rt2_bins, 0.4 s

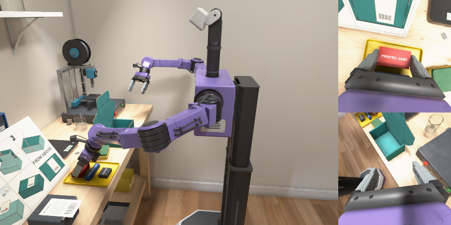R 506 -296 225, 28 60 -74, 91 -42 0, 94. L 633 286 32, 54 -2 -84, -3 -100 0, 84. Base. Camera 121 1158 670, 11 -92 -37, -99 -12 -1

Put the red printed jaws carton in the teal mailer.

0 128 128 128 128 128 128 0 119 102 189 128 128 128 32 128 128 128
